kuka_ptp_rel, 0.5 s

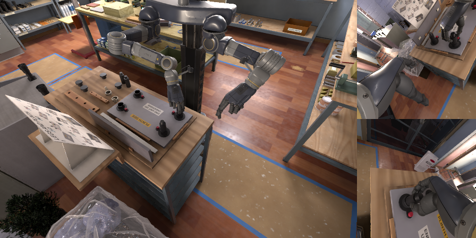R joints -4 96 -101 87 63 -57 61, 432 177 952, 0 1 -100, 74 67 1, 23, tips 15 27 124, 25 64 125, 7 65 125, -10 41 57, -22 41 52. L joints 82 82 -59 80 100 -91 -39, 448 440 1069, 0 0 -100, -79 62 0, 96, tips 15 12 123, 23 -106 124, 6 -106 125, -10 -40 66, -22 -39 60. Torso joints 560. Base. Camera 1001 509 1605, -57 -34 -75, -48 88 -4

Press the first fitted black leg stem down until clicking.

R: PTP_REL {A1 -0.11, A2 -0.53, A3 0.04, A4 -0.55, A5 -0.19, A6 0.12, A7 -0.41}
R: GRIP(6.2)
R: SET_thumb({thumb_x 0.9, thumb_y 7.7, thumb_z -6.1})
R: SET_index({index_x -0.2, index_y -3.4, index_z -2.2})
R: SET_middle({middle_x -1.0, middle_y -3.4, middle_z -2.4})
R: SET_ring({ring_x -0.9, ring_y 1.7, ring_z -0.6})
L: PTP_REL {A1 -0.29, A2 0.08, A3 -0.07, A4 -0.48, A5 -0.04, A6 0.01, A7 -0.17}
